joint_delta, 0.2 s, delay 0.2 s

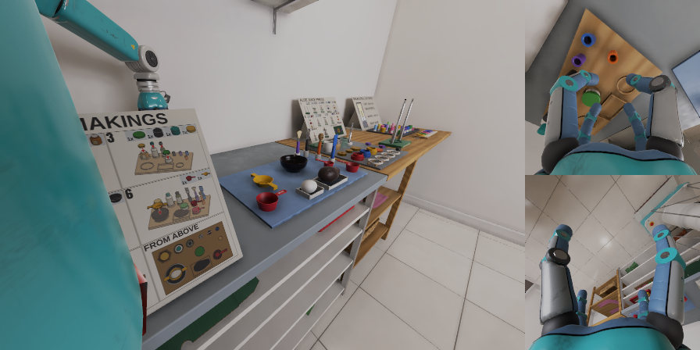R joints 88 88 -62 105 -70 103 130, 410 -388 351, 0 0 -100, 1 100 0, 126, tips 0 -73 123, 72 0 123, 0 72 123, -72 0 123. L joints 12 110 -46 66 -55 69 -37, 257 766 168, 0 -1 -100, 100 0 0, 54, tips 0 33 123, 34 0 123, 0 -34 123, -34 0 123. Torso joints 426. Base. Head 50 25. Camera 136 71 291, 58 69 -42, 76 -64 0

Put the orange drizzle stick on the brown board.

Rt500500500m500500500r500500500 L699347571480253642677500t500501500i501500500m500500500r501500500 B500500500
